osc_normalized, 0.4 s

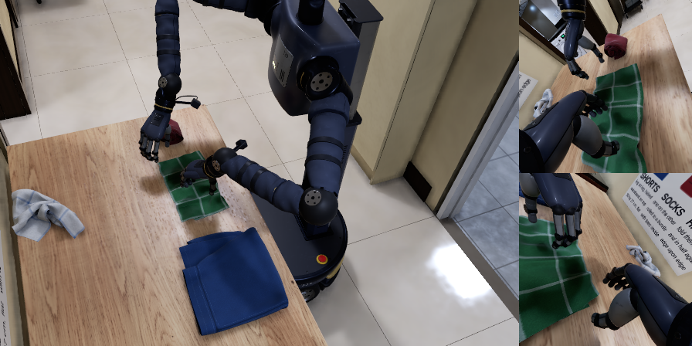R 507 -6 859, 1 2 -100, 66 75 2, 61, tips 15 9 125, 21 85 126, 4 85 126, -12 86 122, -27 88 109. L 412 161 846, -1 0 -100, -59 80 1, 62, tips 15 -8 124, 21 -85 125, 4 -85 125, -12 -86 121, -27 -88 109. Base. Camera 628 1166 2046, -25 -62 -74, -95 31 6

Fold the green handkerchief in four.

[-0.047, 0.034, -0.016, -0.012, 0.022, -0.253, -0.28, 0.000, 0.000, 0.000, 0.000, 0.000, 0.000, 0.000, 0.000, 0.000, 0.000, 0.000, 0.000, 0.000, 0.000, 0.000, 0.120, 0.180, 0.004, 0.003, 0.003, 0.384, -0.29, 0.000, 0.000, 0.000, 0.000, 0.000, 0.000, 0.000, 0.000, 0.000, 0.000, 0.000, 0.000, 0.000, 0.000, 0.000, 0.000, 0.000, 0.000]
